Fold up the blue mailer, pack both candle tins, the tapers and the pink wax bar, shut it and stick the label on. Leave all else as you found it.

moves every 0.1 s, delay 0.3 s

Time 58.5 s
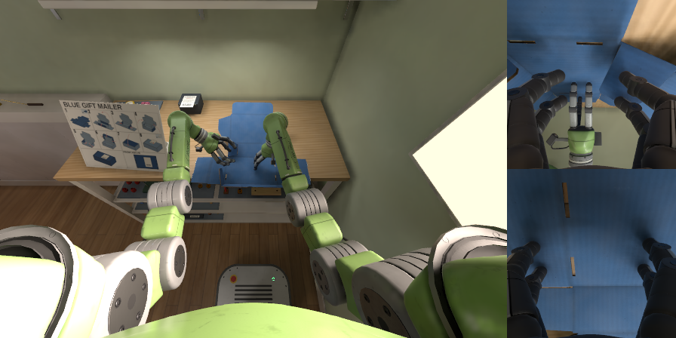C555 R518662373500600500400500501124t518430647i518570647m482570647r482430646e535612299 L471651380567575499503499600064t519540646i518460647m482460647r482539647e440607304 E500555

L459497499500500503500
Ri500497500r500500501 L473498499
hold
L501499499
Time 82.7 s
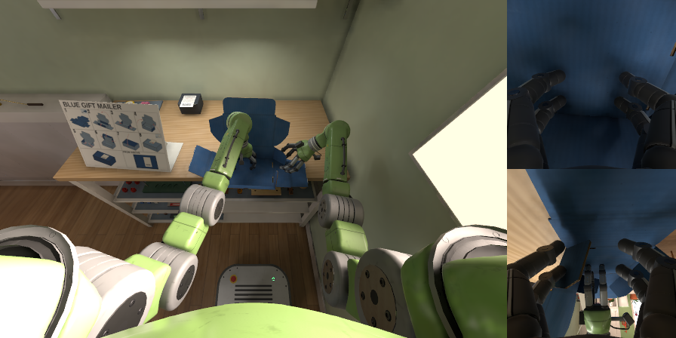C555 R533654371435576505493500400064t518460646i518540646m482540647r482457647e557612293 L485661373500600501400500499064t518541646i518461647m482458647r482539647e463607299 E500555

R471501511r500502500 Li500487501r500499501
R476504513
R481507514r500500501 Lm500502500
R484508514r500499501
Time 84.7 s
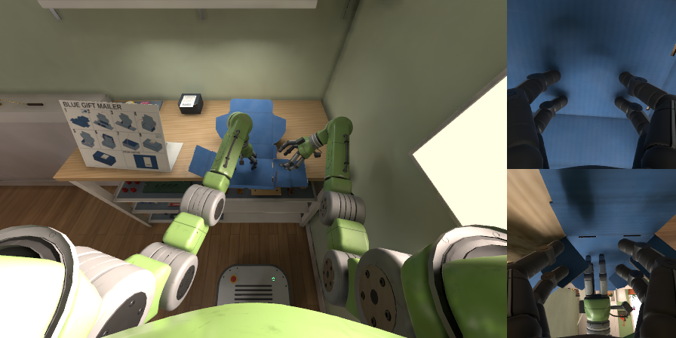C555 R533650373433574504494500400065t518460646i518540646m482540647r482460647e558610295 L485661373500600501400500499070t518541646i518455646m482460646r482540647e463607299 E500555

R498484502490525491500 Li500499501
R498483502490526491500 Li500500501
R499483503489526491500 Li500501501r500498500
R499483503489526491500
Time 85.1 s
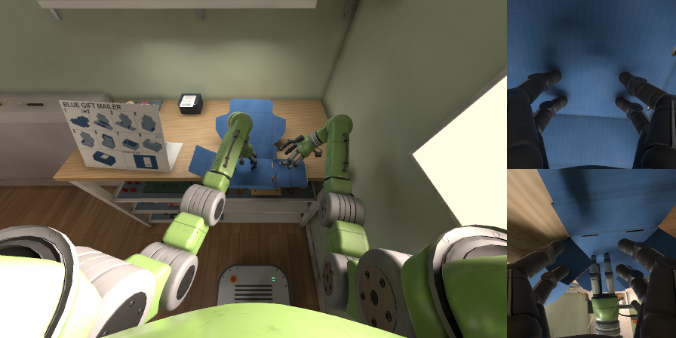C555 R533647373438578508480495402065t518460646i518540646m482540647r482460647e556609293 L485661373500600501400500499069t518541646i518456647m482460646r482541647e463607299 E500555

R498484503489526490500 Li500502501
R497486503490525490500 Li500503501r500497500
R494490503490525490500
R490496502489526491500 Li500504501r500496501
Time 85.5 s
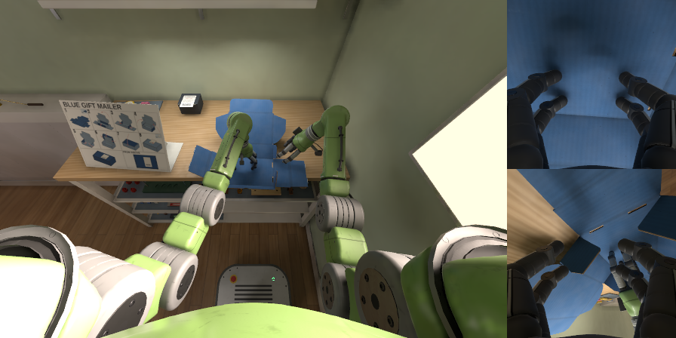C555 R534640375453587517445486418065t518460646i518540646m482540647r482460647e552606291 L486661373500600501400500499068t518541646i518456646m482460646r482541646e463607299 E500555

R487501501489526491500
R486502501489526491500 Lt500499500i500503501m500502500
R486502501490526490500 Lt500495500i500508500m500507500r500492500
R486501501490526490500 Lt500492499i500512499m500511499r500488499
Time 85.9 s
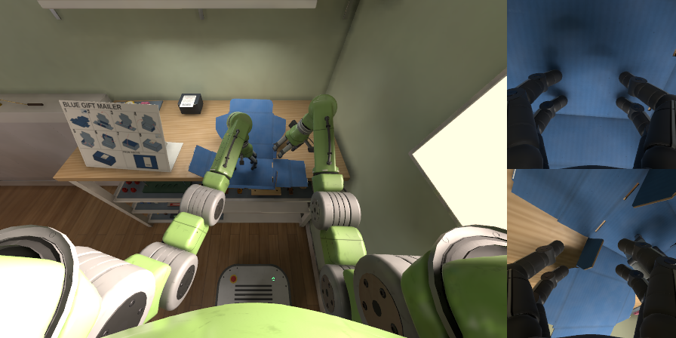C555 R532637376472595517418485445065t518460646i518540646m482540647r482460647e547601292 L486661373501600501400501499068t518541646i518457646m482460646r482542646e463607299 E500555

R487502501490525491500 Lt500501500i500504500m500498500r500498500
R488504501490524492500 Li500504500m500494500
R491512500493517494500 Lr500501501
R495519500497509496500 Li500504501m500493501
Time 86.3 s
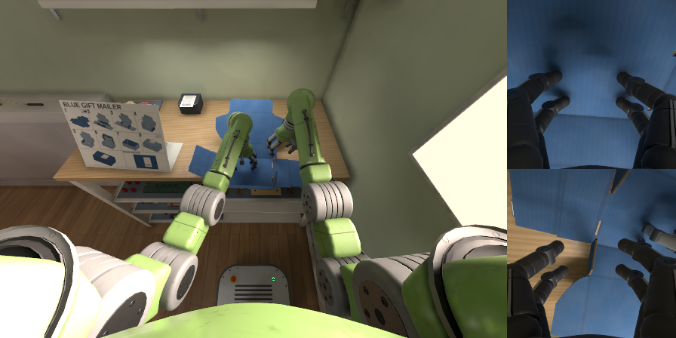C555 R527638376490599509402492481065t518460646i518540646m482540647r482460647e541595296 L486661373500600501400500499063t518536646i518457646m482465646r482540646e463607299 E500555

R498525499 Lt501503501
R499524500 Li500505501m500495501r500502502
R500516500
R500506500e501507501 Li500506501e500502500
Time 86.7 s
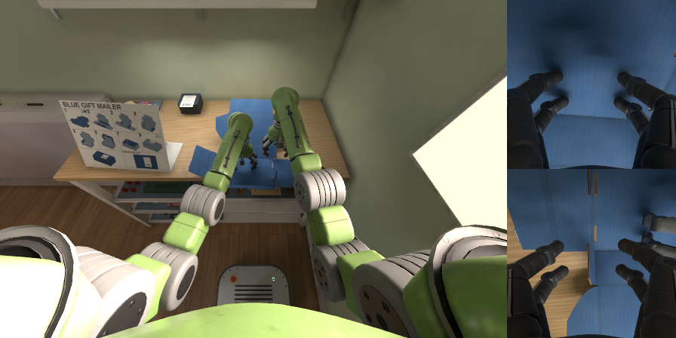C555 R524642376500600500400500506065t518460646i518540646m482540647r482460647e537591301 L486661373500600501400500499065t518539646i518458646m482462646r482539646e463607299 E500555

Lr500503501
Lt500499500m500497500
Rm500491500r500508500 Li500506501r500503501
Rm500492502r500508502 Lm500499500r500503501
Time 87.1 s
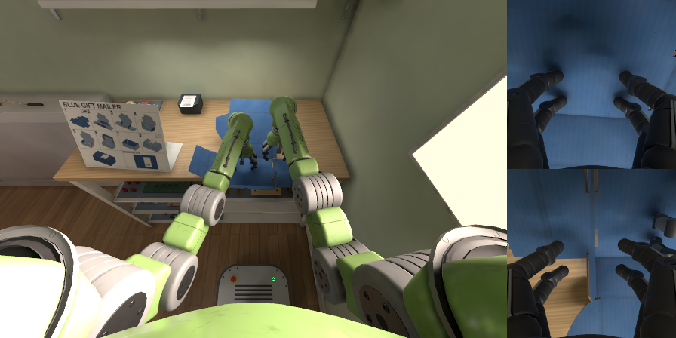C555 R524649376500600500400500506065t518460646i518540646m482540647r482460647e536595301 L486661373500600501400500499067t519541647i518458647m482459647r482539647e463606299 E500555

Rm500486498r500514498 Li500507501m500502500
Rm500486497r500514497 Li500507500r500504501
Rm500486497r500514497 Lm500503500
Rm500486496r500514496
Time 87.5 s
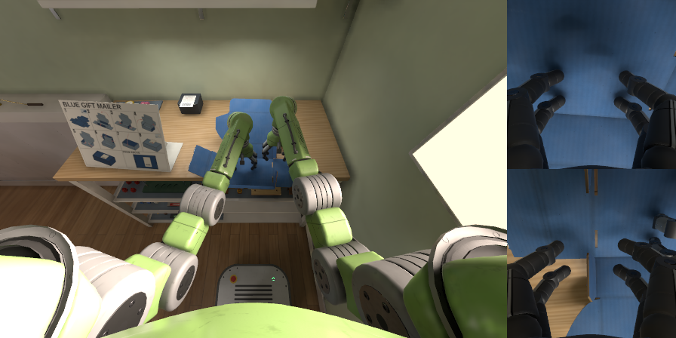C555 R524649376500600500400500506065t518460646i518540646m482535647r482465647e536595301 L486661373500600501400500499066t519540647i518459647m482457647r482539647e463606299 E500555

Rm500487495r500513495
Rt500501500m500487495r500513495 Li500507500
Rm500488495r500512495
Rm500489496r500511496
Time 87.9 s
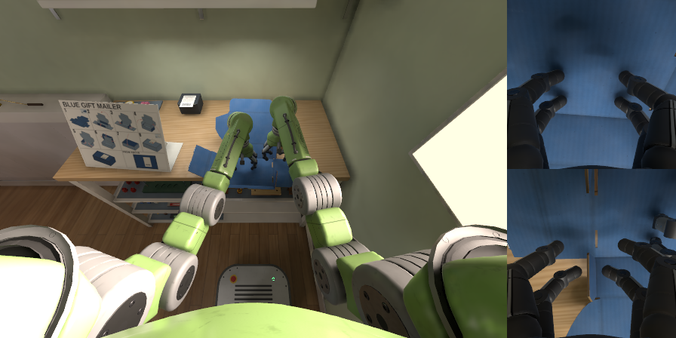C555 R524649376500600500400500506065t518459646i518540646m482519644r482481644e536595301 L486661373500600501400500499065t519540647i518459647m482459647r482540647e463606299 E500555

Rm500489495r500511495
Rm500488493r500512493
hold
R499500498 Lr500504500
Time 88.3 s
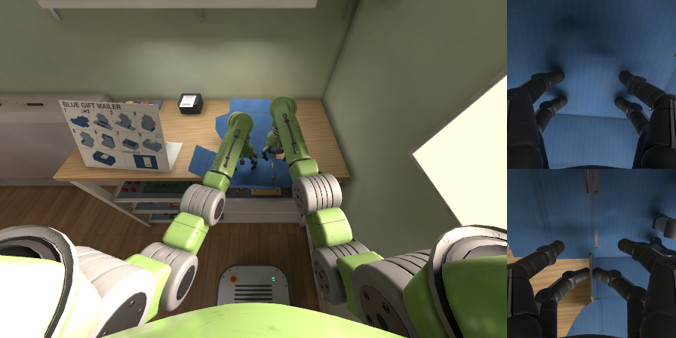C555 R524649376500600500400500506064t518460646i518540646m482507640r482493640e536595301 L486661373500600501400500499065t519540647i518460647m482460647r482540647e463606299 E500555

R497502491m500489494r500511494 Lm500501499
R495506483 Li500507499
R494510480
R495513480 Lt499499500
R496516481499500500500 Lr500504501
R497517484 Lt499500500i500505501m500499501
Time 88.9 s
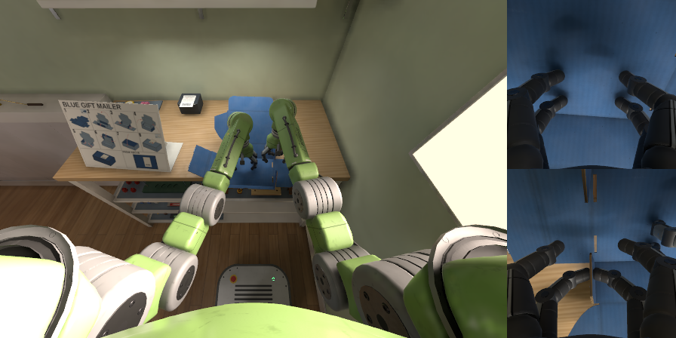C555 R523650373500600501400500506064t518460646i518540646m482507639r482493639e536597297 L486661373500600501400500499065t519540647i518460647m482461646r482540646e463606299 E500555

R498511490 Li500504501
R499505495
Li500503501
hold
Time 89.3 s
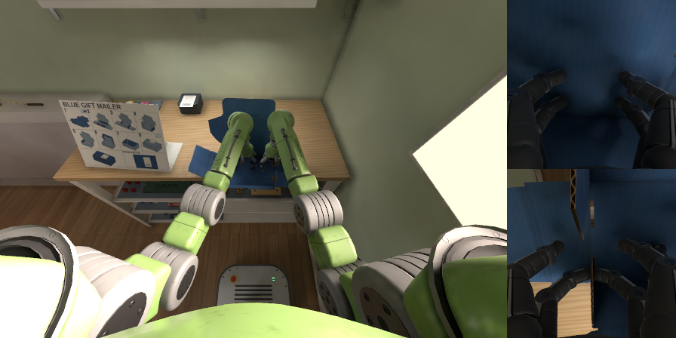C555 R521656366500600500400500506064t518460646i518540646m482507639r482493639e536601291 L486661373500600501400500499062t518540647i518462646m482461646r482540646e463606299 E500555

L497505497i500502501m500498501
R499501499e500499501 L497487497r500505502e500498501
R499502499e500502501 L498465497i500501501e501487501
R499502498 L500448497502500500500i500499500r500499500e501481501
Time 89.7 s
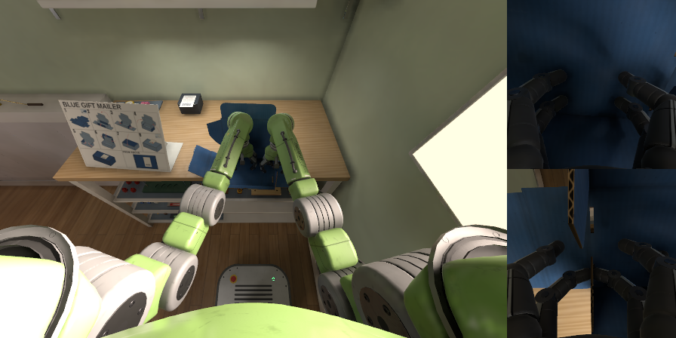C555 R521657365500600500400500506064t518460646i518540646m482507639r482493639e537602290 L486661373500600501400500499062t518540647i518462646m482461647r482540646e463606299 E500555

R500502497 L502451491504500500500i500497499m500501499r500496499
L505470477511501500500
L507488464518501500500
L508499454523502500500
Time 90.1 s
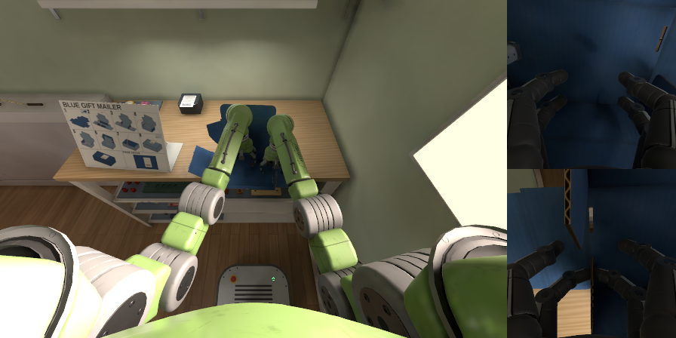C555 R521658364500600500400500506064t518460646i518540646m482507639r482493639e537603288 L486651371500600501400500499061t518540647i518463647m482459647r482544648e463603298 E500555

L509501452525502500500i500499500
L509502451526502500500
L508503452526501500500
L508503452526502500500
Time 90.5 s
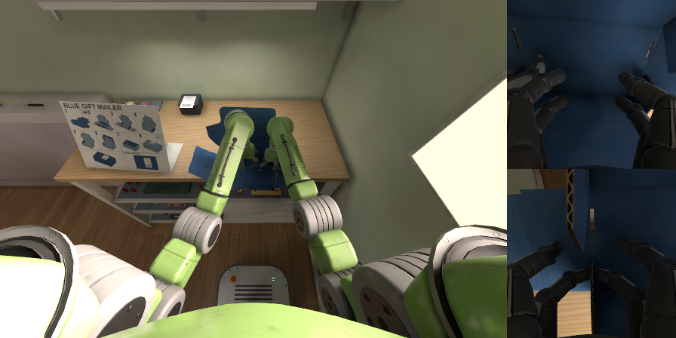C555 R521659364500600500400500506064t518460646i518540646m482507639r482493639e537604288 L488643360501597524400501501063t518540647i518461646m482460646r482541647e460612279 E500555

L508503453526502499500
L508504454525502499500
L509506457524502500500
L510515471518502500500
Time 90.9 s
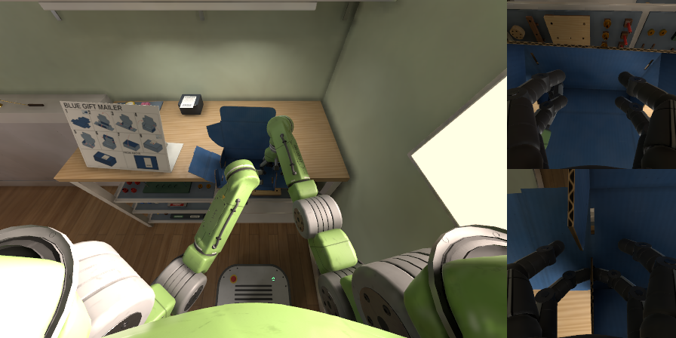C555 R521659364500600500400500506064t518460646i518540646m482507639r482493639e537604289 L491643342502582557400500503064t518540647i518460646m482460646r482540647e450626250 E500555

Re500499500 L510526487510501500500e481511497
L511535499504500500500
L512537504
L509525507
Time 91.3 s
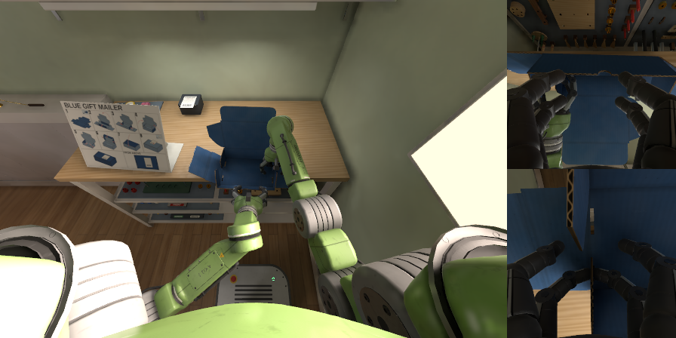C555 R521659365500600500400500506064t518460646i518540646m482507639r482493639e537604290 L495646327504560580400500506064t518540647i518460646m482460646r482540647e431629236 E500555

L505511510
L502498513
L501494515
L501493516
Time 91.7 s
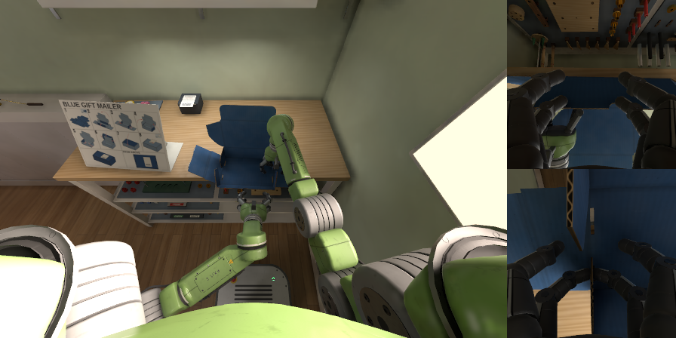C555 R521658364500600500400500506064t518460646i518540646m482507639r482493639e537602289 L499657328504557582400499505064t518540647i518460646m482460646r482540647e431632237 E500555

L501495517
L501498517
L502500517
L501501511
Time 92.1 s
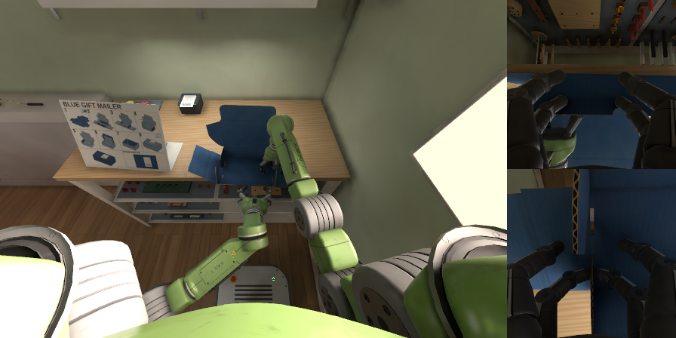C555 R521658364500600500400500506064t518460646i518540646m482507639r482493639e537602289 L499656334504557582400500506064t518540647i518460646m482460646r482540647e435633238 E500555

L500500505m500499501
hold
Lm500497501
Rt500505500i500493500
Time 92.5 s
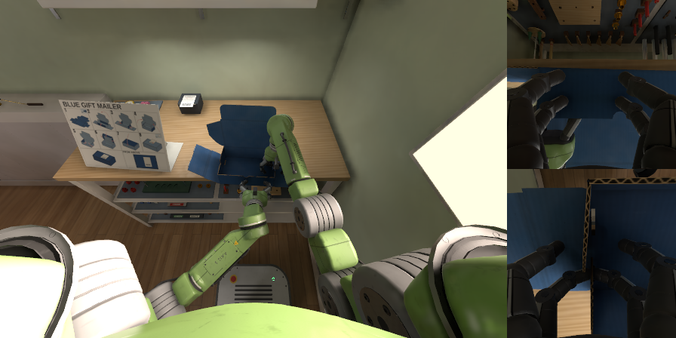C555 R521658365500600500400500506064t518460646i518540646m482507639r482493639e537602289 L500656340505557582400500506064t518540647i518460646m482461646r482540647e439633240 E500555

Rt500515501i500492501 Lm500496501
Rt500518500i500486498
Rt500517499i500486498 Lm500495501
Rt500518497i500487497
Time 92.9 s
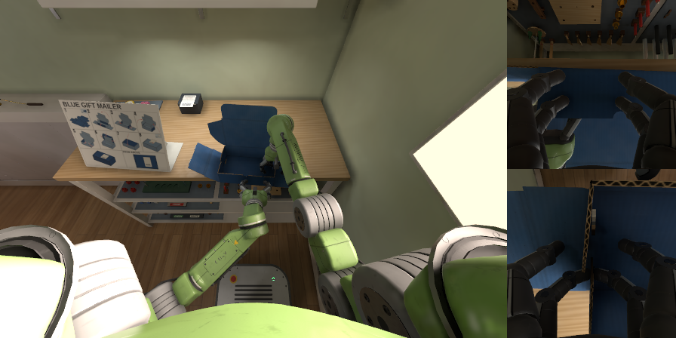C555 R521658364500600500400500506062t518461646i518539646m482507639r482493639e537602289 L500656340505557582400500506064t518540647i518460646m482462646r482540647e439633240 E500555

Rt500517496i500489498 Lm500495501
Rt500517496i500490498 Lm500494501
Rt500516495i500490498
L500500500500500500500m500494501
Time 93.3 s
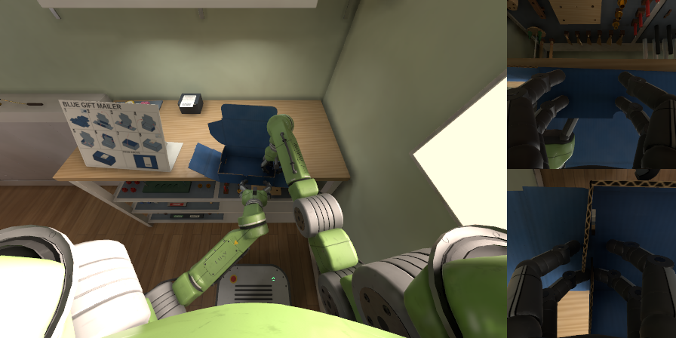C555 R521658364500600500400500506025t518482646i518524645m482507639r482493639e537602289 L500656340505557582400500506064t518540647i518460646m482462646r482540647e439633240 E500555

Lm500494501
Rt500506497i500491498 Lm500494501
Rt500508497 Lm500494501
Rt501509496
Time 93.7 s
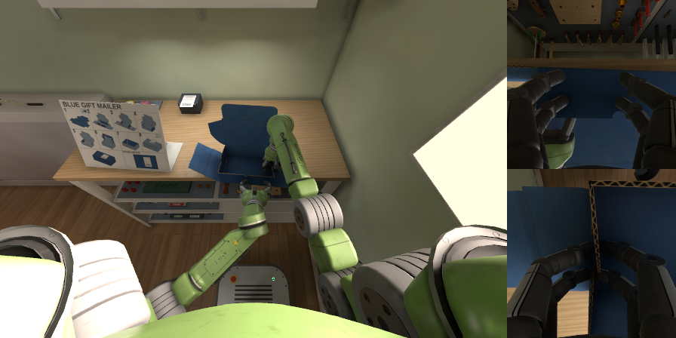C555 R521658364500600500400500506000t518499642i518515643m482507639r482493639e537602289 L500656340505557582400500506064t518540647i518460646m482461647r482540647e439633240 E500555

Rt501510496i500492498 L500498499499499500500
R501500499500499500500t501511495i500491498 L496481495491497500500m500494500
R503500499 L489461491481495500500
R505501499501498500500 L475454495474496498500m500501499
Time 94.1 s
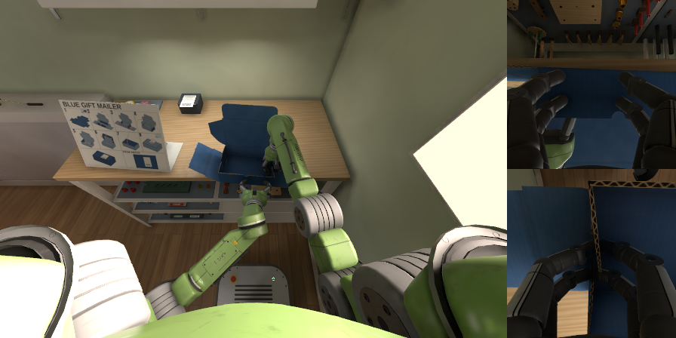C555 R521658365500600500400500506000t519501643i518515644m482507639r482493639e537602289 L500656340505557582400500506064t518540647i518460646m482460647r482540647e439633240 E500555

R506501500501497500500 L462460504471499495500m500504499
R506501500501497500500 L454465510471501493500m500505500
R506502501501497500500 L450468513472502492500m500503500
R506502501 L446475517476503492500
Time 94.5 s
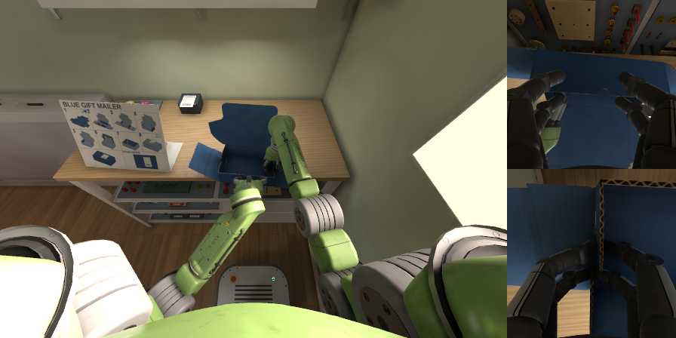C555 R523658365500600501400500504000t519502643i518516645m482507639r482493639e537602289 L493643338503577564400503501064t518540647i518460646m482456647r482540647e445629244 E500555

R505502501500498499500 L443483520481503491500
R505502500500498499500 L442489521484503490500e488473540
R505502500501498500500e501507500 L442491522485503490500e482473544
R505502500e502507499 L442492523485504490500e488484528
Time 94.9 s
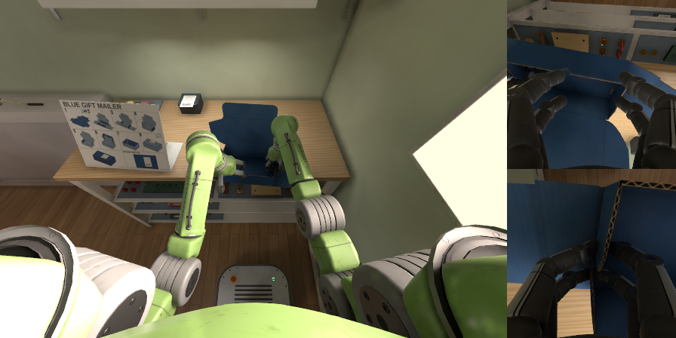C555 R525658365500600502400500500000t520503643i518517645m482507639r482493639e538603289 L472633344515593532401515502064t518540647i518460646m482459647r482540647e450616258 E500555

R504502500501499500500 L445493521486504490500
R504502500500499499500 L464495514490502493500
L486497505
hold
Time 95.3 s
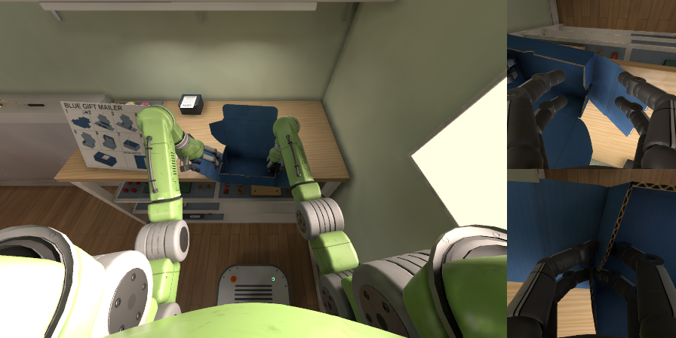C555 R526660365499600502400499498000t520503643i518517645m482507639r482493639e539606288 L449631353530595512405530502064t518540647i518460646m482460647r482540647e444606275 E500555

hold
hold
hold
L501500499
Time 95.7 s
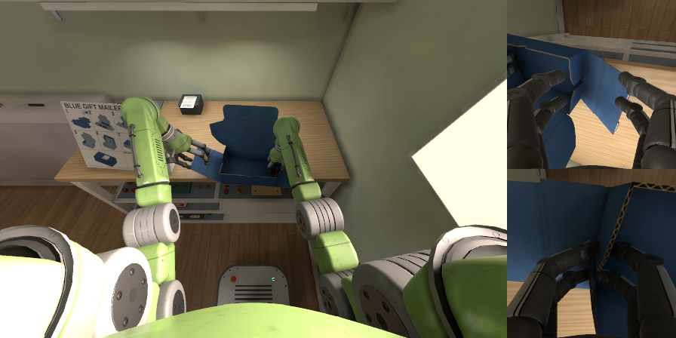C555 R527660365500600502400500497000t520503642i518517645m482507639r482493639e540606288 L443630355534594505406534500064t518540647i518460646m482460647r482540647e439599282 E500555

hold
hold
R501500499 L482504505499503498500t501498500i500502500m500502500r500498500
R501499499 L463509511498505497500t501492500i500508500m500508500r500492500
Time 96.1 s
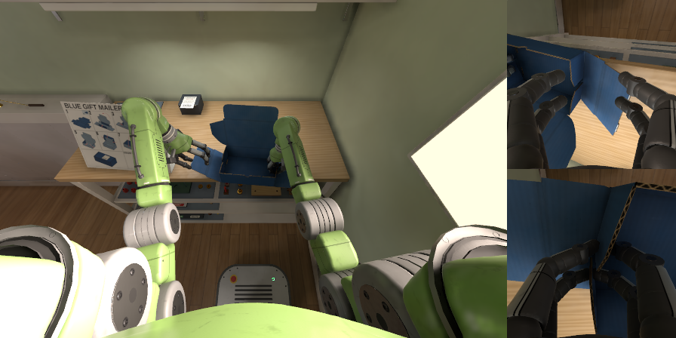C555 R527660365500600502400500497000t520503642i518517645m482507639r482493639e539606288 L443630355534594505406534500064t518540647i518460646m482460647r482540647e439599282 E500555

R501498499 L454510514498505497500t500488500i500512500m500512500r500488500
L456510513498505497500t500488500i500512500m500512500r500488500
L462509511498504497500t500488500i500512500m500512500r500488500
L469509508499503498500t500496499i500504499m500505499r500495499
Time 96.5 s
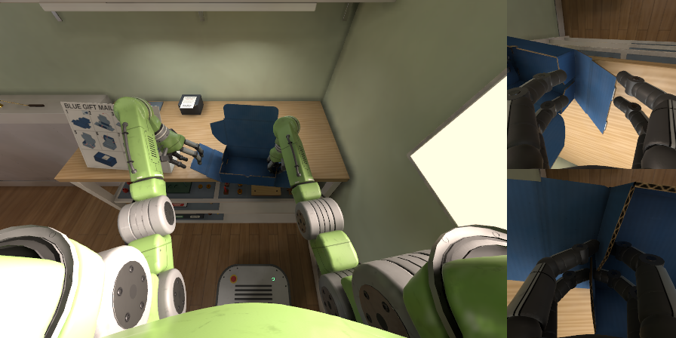C555 R527659365500600502400500497000t520503643i518517646m482507639r482493639e539606288 L433633358537593501407537504055t519535647i518464646m482463647r482537647e435597286 E500555

R501500498 L482515505t500488496i500516495m500517495r500483495
R501501499 L494522504t500498500i500503500m500504500r500496500
R501502499 L501527503t500494499i500508499m500509498r500491498
R501503499 L503527502t500487496i500517495m500517494r500482494
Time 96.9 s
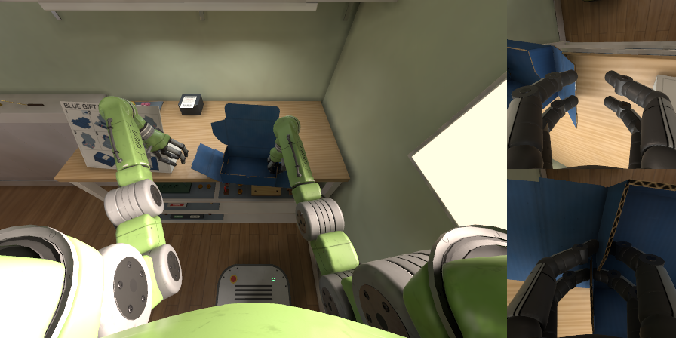C555 R527659365500600502400500497000t520503643i518517646m482507639r482493639e540606288 L419637362541591496409541508032t518523646i518476646m482475646r482525646e426594295 E500555

L503526502t500502501i500498501m500497501r500503501
L503523502500500500500
L502521502i500488504
L502519502
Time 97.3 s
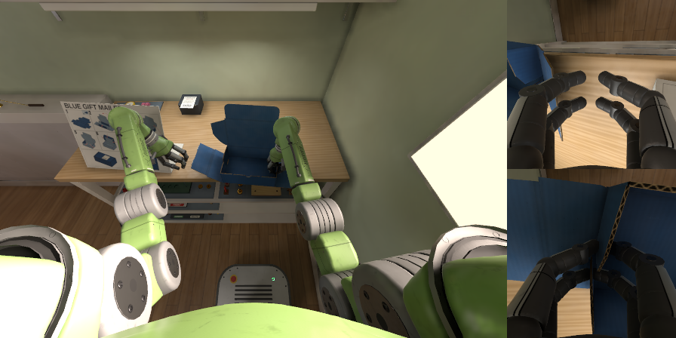C555 R527660365500600503400500497000t520503643i518517646m482507639r482493639e539606288 L419648364541591497409541508006t518512643i518490643m482490642r482509642e425602297 E500555

L502512500m500498501
hold
L501499499
hold
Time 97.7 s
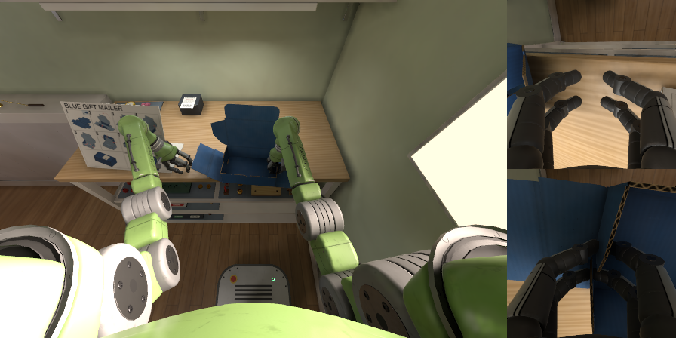C555 R527660365500600503400500497000t520503643i518517646m482507639r482493639e539606288 L420657365541591496409541508025t518521646i518479646m482479646r482521646e425609297 E500555

L502498499t500503500i500497500m500497500r500503500
L508490499t500509500i500491500m500492500r500509500
L516482499500501501500t500514500i500486500m500486500r500514500
L521478498t500516500i500484500m500484500r500516500
L523477498i500488500m500486500r500512500
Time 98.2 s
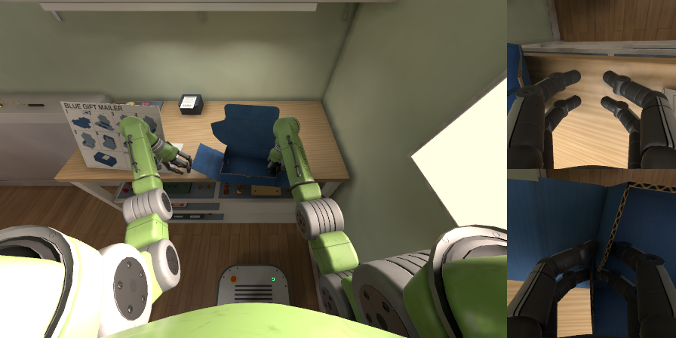C555 R527660365500600503400500497000t520503643i518517646m482507639r482493639e539606288 L420657365541591497409541508027t518521647i518479646m482478647r482521646e425609297 E500555

L526477497m500492500
L529477497500501501500m500497500
L531478496
L532480497500500501500
